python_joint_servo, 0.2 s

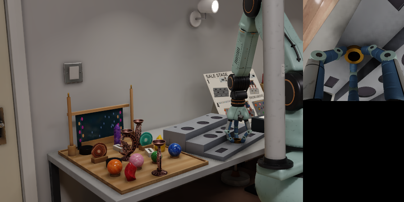R joints 21 31 124 3 22 -42, 370 -144 35, -1 0 -100, 95 32 -1, 33, tips 0 -24 146, 21 13 146, -22 13 146. Torso joints 319. Base. Camera -583 952 469, 81 -55 -18, -56 -83 -2
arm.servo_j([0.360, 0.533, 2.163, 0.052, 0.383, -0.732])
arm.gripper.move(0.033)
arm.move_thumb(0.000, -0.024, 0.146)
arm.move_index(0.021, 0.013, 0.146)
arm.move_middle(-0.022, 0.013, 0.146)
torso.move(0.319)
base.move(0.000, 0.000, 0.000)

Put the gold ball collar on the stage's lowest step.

arm.servo_j([0.360, 0.534, 2.162, 0.053, 0.384, -0.733])
arm.gripper.move(0.034)
arm.move_thumb(0.000, -0.026, 0.147)
arm.move_index(0.023, 0.014, 0.146)
arm.move_middle(-0.024, 0.014, 0.146)
